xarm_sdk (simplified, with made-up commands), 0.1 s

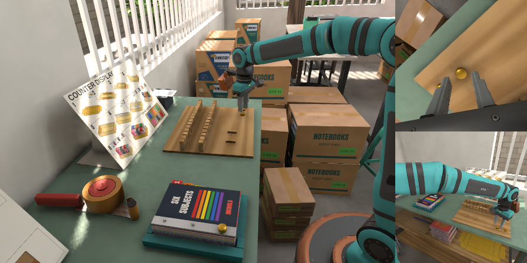R 396 -549 870, 0 0 -100, 71 71 0, 34. Base. Camera 669 472 1369, -5 -86 -51, -99 9 -5
arm.set_servo_cartesian([395.6, -548.6, 869.9, 179.8, 0.0, 135.1])
arm.set_gripper_position(259)
base.move(0.0, 0.0, 0.0)

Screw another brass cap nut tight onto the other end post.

arm.set_servo_cartesian([395.8, -548.8, 851.4, 179.8, -0.1, 135.1])
base.move(0.0, 0.1, 0.0)
